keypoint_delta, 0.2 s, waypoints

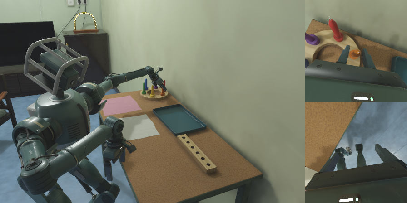R -142 685 782, 0 100 0, -32 0 -95, 110. L 95 726 1768, 54 79 30, 49 0 -87, 38. Base. Camera 1613, 0 43 90, 100 -1 0

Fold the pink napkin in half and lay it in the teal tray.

R501501505502500499496500501 L500496499500499502500499502 B500500500
